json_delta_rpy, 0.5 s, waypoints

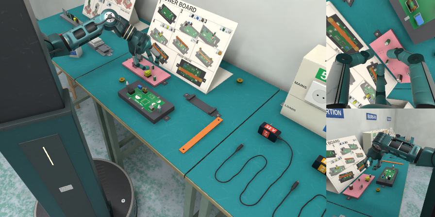R 105 -445 103, 1 -39 -92, 70 66 -27, 31, tips 0 -24 153, 20 12 152, -20 12 152. Base. Camera -781 -198 754, 67 -22 -71, -33 -94 -2

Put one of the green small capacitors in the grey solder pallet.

{"arm": {"position": {"x": 73.6, "y": -25.8, "z": -40.0}, "rotation": {"roll": 21.3, "pitch": 1.2, "yaw": 37.0}, "thumb": {"thumb_x": 0.0, "thumb_y": 0.4, "thumb_z": 0.0}, "index": {"index_x": -0.3, "index_y": -0.8, "index_z": -0.1}, "middle": {"middle_x": -0.3, "middle_y": -0.4, "middle_z": 0.0}}, "base": {"forward": -0.2, "left": 0.0, "turn_left": 0.0}}
